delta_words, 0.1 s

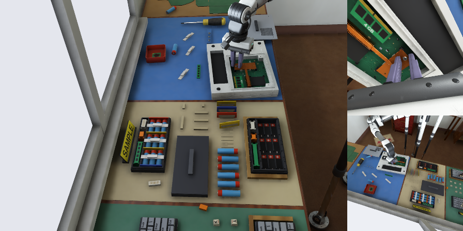R 185 877 1188, 0 100 0, -88 0 48, 18. Base. Camera 1679, -5 69 72, 100 8 0

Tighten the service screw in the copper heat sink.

R up 1 ccw 7 open 5
